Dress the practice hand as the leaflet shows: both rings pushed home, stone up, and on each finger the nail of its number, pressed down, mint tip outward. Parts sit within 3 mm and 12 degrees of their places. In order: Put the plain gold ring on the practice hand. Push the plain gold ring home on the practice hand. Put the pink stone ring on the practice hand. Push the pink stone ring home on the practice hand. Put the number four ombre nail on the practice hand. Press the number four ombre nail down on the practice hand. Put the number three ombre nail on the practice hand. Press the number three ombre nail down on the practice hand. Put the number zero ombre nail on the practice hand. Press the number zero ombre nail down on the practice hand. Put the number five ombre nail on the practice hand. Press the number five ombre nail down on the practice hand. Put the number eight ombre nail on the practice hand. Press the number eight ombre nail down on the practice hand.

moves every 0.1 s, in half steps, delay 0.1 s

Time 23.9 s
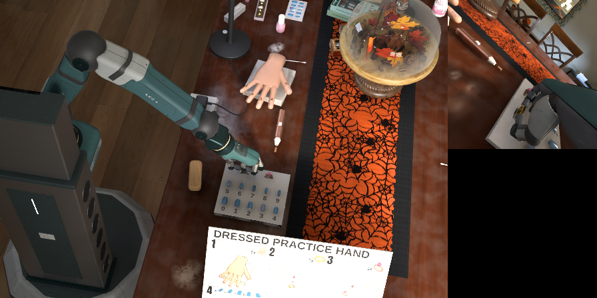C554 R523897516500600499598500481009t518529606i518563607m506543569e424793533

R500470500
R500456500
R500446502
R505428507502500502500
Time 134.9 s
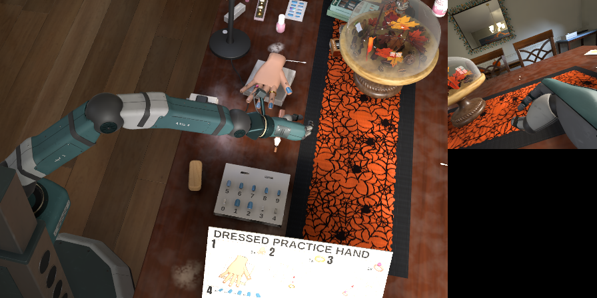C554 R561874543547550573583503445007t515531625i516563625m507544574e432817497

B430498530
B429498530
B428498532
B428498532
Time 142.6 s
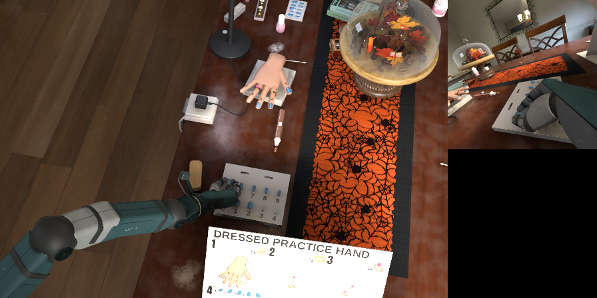C554 R512892506518548586597503478002t515534624i516559625m507544572e415821421

R500466500
R500456500
R498450500
R500448500
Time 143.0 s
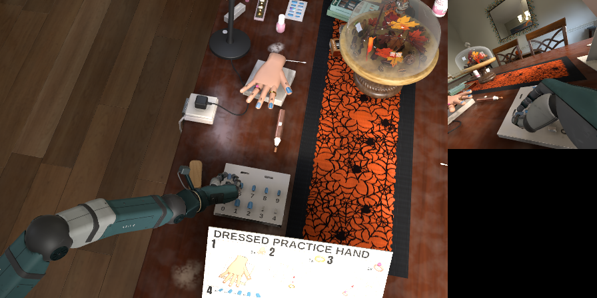C554 R512884506518548586597503478002t515534624i516559625m507544572e413817419

R500448502
R500454500
R498464500
R500478500
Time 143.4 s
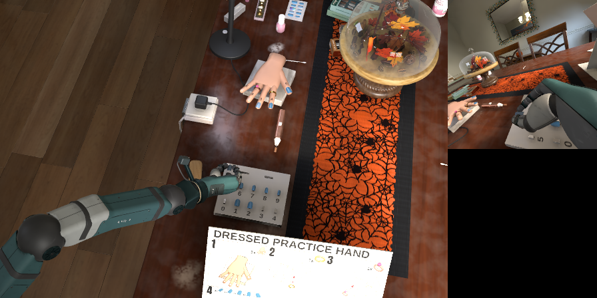C554 R512874506518548586597503478002t515534624i516559625m507544572e410813418

hold
hold
hold
B502500500
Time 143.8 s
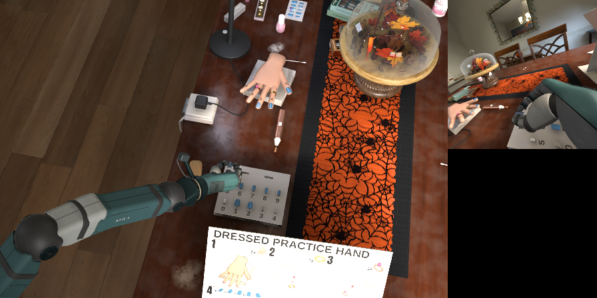C554 R512873506518548586597503478002t515534624i516559625m507544572e410813417

B507500498
B515500497
B524500495
B532500494
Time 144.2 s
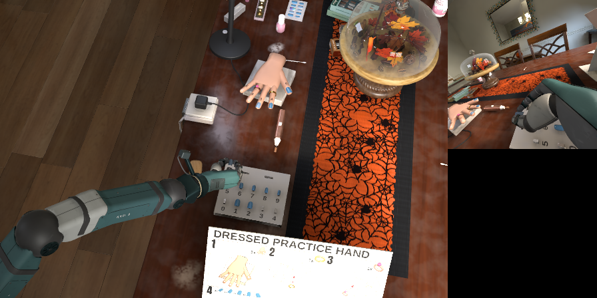C554 R513873511519548585597503477002t515534624i516559625m507544572e410813423

B538500492
B545500491
B552500489
B557499487
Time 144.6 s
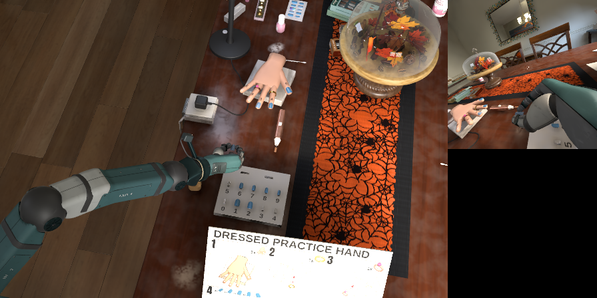C554 R515873525521548585597503474002t515534624i516559625m507544572e410813440

B562499486
B566499487
B568499486
B570499484
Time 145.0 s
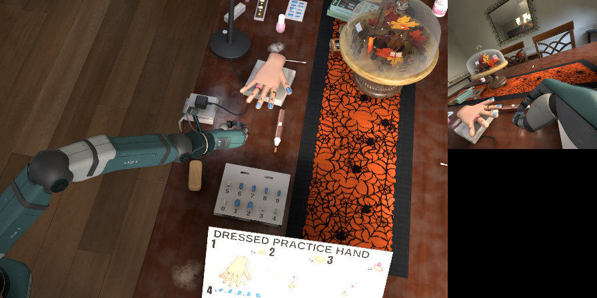C554 R520873548525548584595503469002t515534624i516559625m507544572e410813466

B572499485
B573499485
B572499485
B569499485
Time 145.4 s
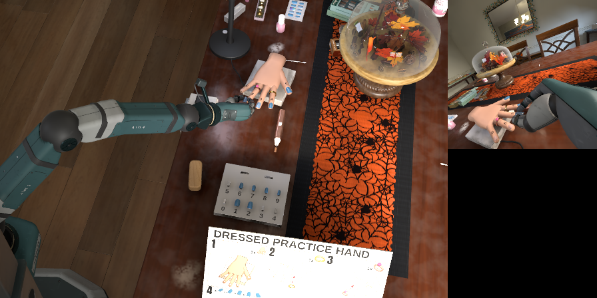C554 R526873572529548583594503465002t515534624i516559625m507544572e412813494

B567499485
B564499486
B559499488
B554499489
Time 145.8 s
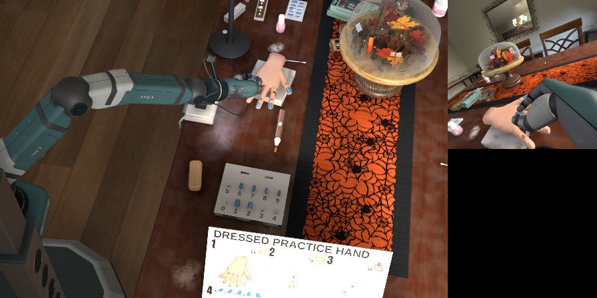C554 R531873590532549581592503462002t515534624i516559625m507544572e415813519

B548500490
B542500492
B534500492
B527500493
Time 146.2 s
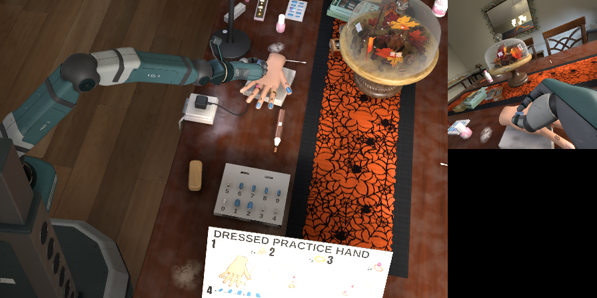C554 R536873604534549580591503459002t515534624i516559625m507544572e418813536

B519500496
B511500497
hold
hold
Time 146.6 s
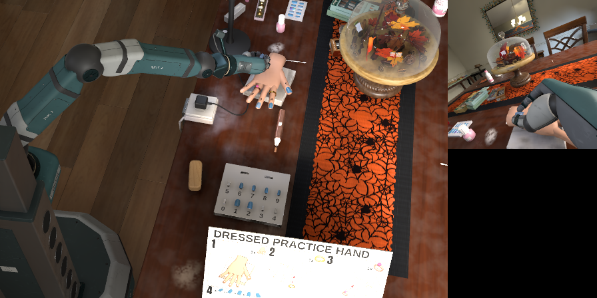C554 R537873607535548580591503458002t515534624i516559625m507544572e419813541

hold
hold
R495500479500502500500
R488500456500506500500
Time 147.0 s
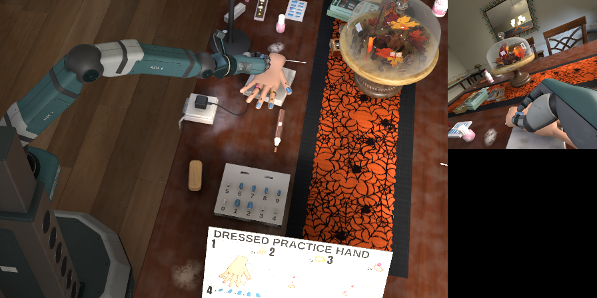C554 R536873605535548580591503458002t515534624i516559625m507544572e418812540

R481500437502508500500
R478500426502510498500
R475500420500510498500
R471500417500510500500
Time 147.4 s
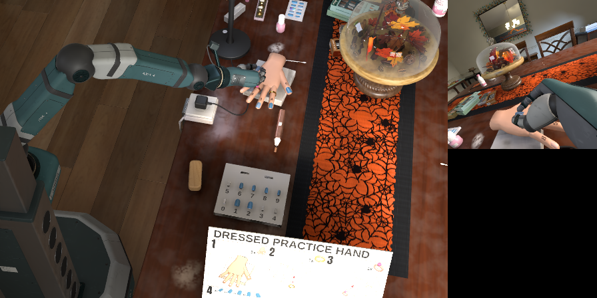C554 R532873590541547578588503452002t515534624i516559625m507544572e413806534

R470502423500510500500
R471504431500510500500
R474506442500508500500
R479506451500508500500
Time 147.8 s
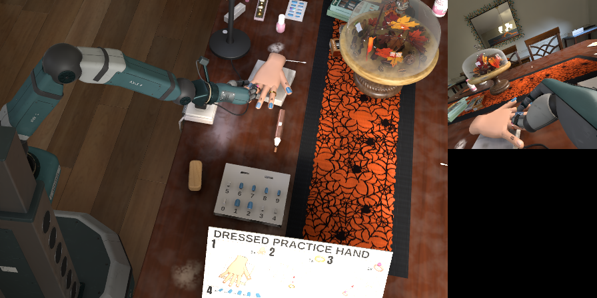C554 R525874574547547575584503446002t515534624i516559625m507544572e408800528

R485512466
R489518476500504500500
hold
R499506496
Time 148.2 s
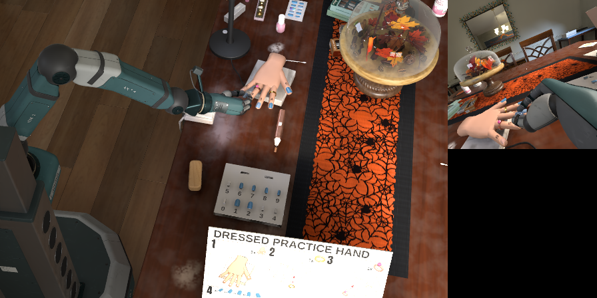C554 R523876569549546574583503444002t515534624i516559625m507544572e407799527

hold
R500500500
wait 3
R500498502
hold
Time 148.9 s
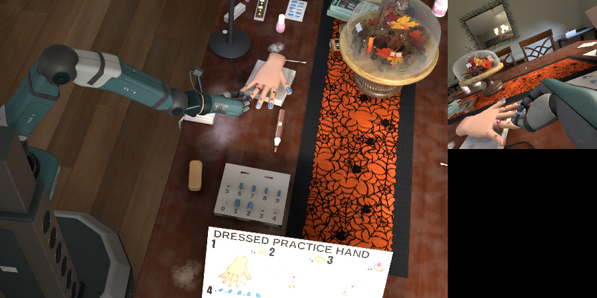C554 R523876569549546574583503444002t515534624i516559625m507544572e407799527

hold
hold
R509512511498498498500
R515522520496496497500
R515528522496496497500
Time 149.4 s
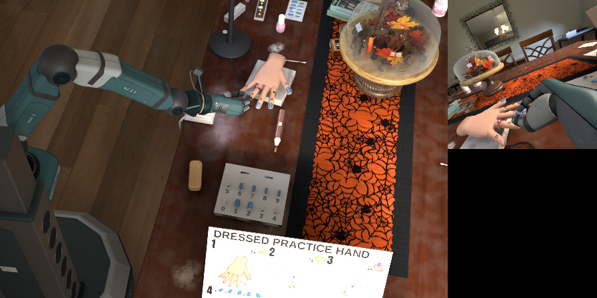C554 R525879572548547574584501445002t515534624i516559625m507544572e409801528

R512526518496496497500
R507524509
R502520502
hold
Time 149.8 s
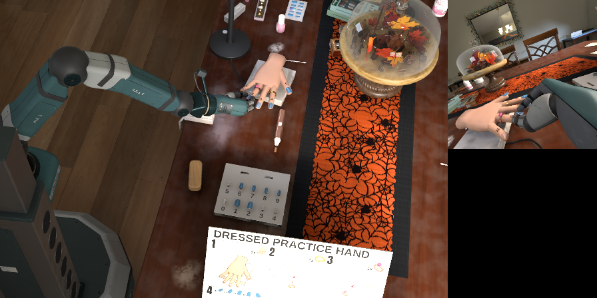C554 R526884574547548574585500447002t515534624i516559625m507544572e413804530

R500502500
hold
hold
R500502500
R498504498
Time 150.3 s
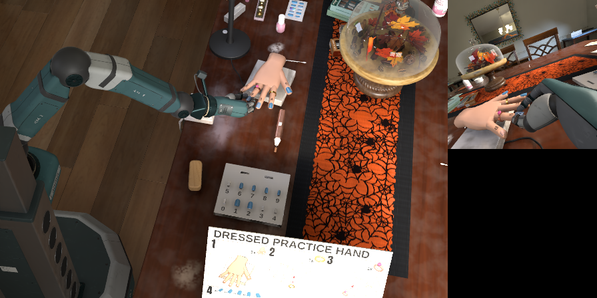C554 R526884574547548574585500447002t515534624i516559625m507544572e413804530

R498504498
R500504500
hold
Rt500501500
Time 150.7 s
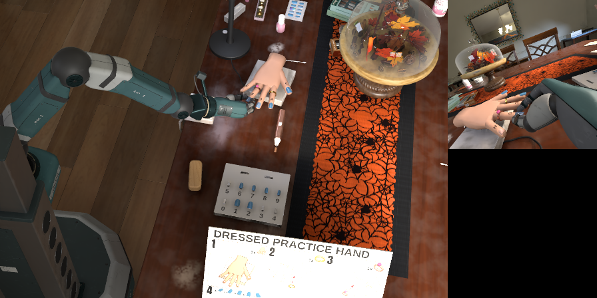C554 R526885574547548574585500447002t515534624i516559625m507544572e413805530

Ri500499500
Rt500499500i500501500
Rt500497500i500503500
hold
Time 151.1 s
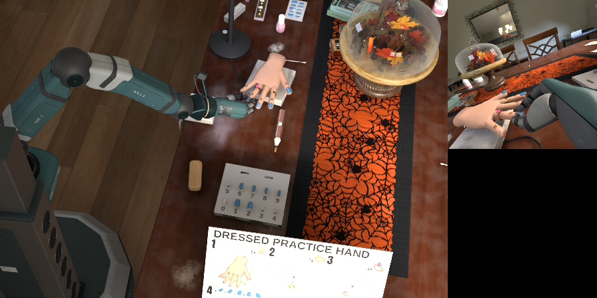C554 R526885574547548574585500447003t515534624i516559626m507544572e413805530

hold
Ri499502500m500500501
hold
Rm500500502
R500496500
R500490500
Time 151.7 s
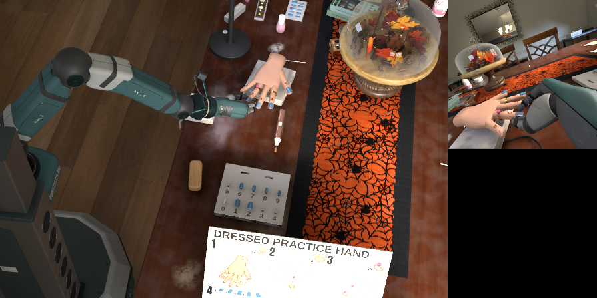C554 R526885574547548574585500447007t515532624i515562625m507544574e413804530

R498484498
R498482498
R498488498
hold
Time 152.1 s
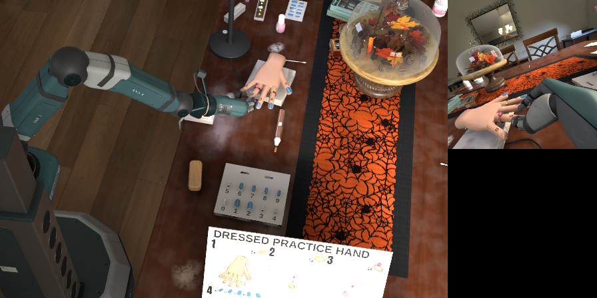C554 R526882574547548574584500446007t515532624i515562625m507544574e412803529

hold
hold
Rt500505500i501495500
hold
Rt500505500i501495500
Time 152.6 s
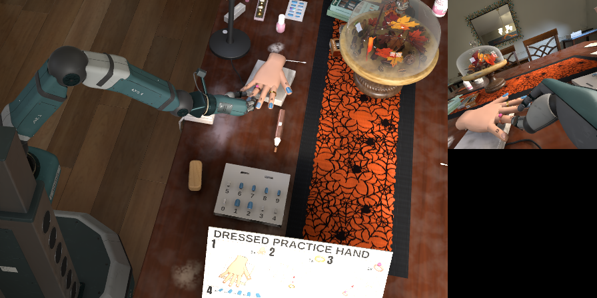C554 R526882574547548574584500446002t515535624i516559626m507544574e412803529

Rt500505500i501495500
Rt500504500i500495500
Rt500504500i500495500
Rt500505500i500495500
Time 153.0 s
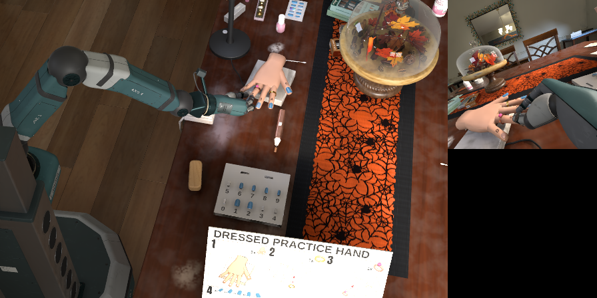C554 R526882574547548574584500446000t515539624i516554626m507544574e412803529

Rt500502499
R500502500t500507497i501491497m500500498
R500506500t500507498m500500497
R500508500t500506499i501496499m500500497
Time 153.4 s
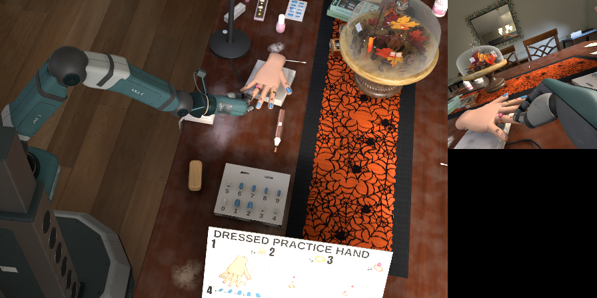C554 R526882574547548574584500446000t515539624i517549625m507544573e412803529

R500508500t500505500i500499500m500500497
R500506500t500504499i500502500m500500499
R500506500t500506498i500498499m500500501
Rt501511497i502491497m500499500
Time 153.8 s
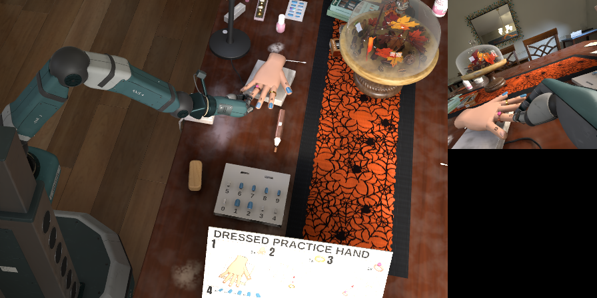C554 R526884574547547574584499446000t515540625i517550625m507544571e413804530

Rt500509498i501494498m500500498
Rt501510498i501493498m500500497
Rt501511497i501492497m500500497
Rt501512496i501491497m500500497
